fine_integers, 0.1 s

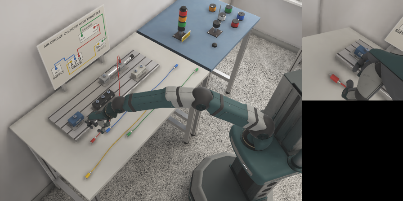R 789 -272 898, 21 22 -95, 71 -71 0, 15, tips 17 26 106, 17 68 108, 6 44 74. Base. Camera 748 518 2095, -18 -59 -79, -96 29 0
78874,-27200,89794,-27596,-11450,-4312,1524,1700,2574,10636,1732,6804,10782,639,4392,7394,0,0,0

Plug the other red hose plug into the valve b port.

78972,-27000,87850,-27619,-11498,-4382,1504,1768,2592,10635,1698,6779,10769,640,4406,7347,-6,0,-2
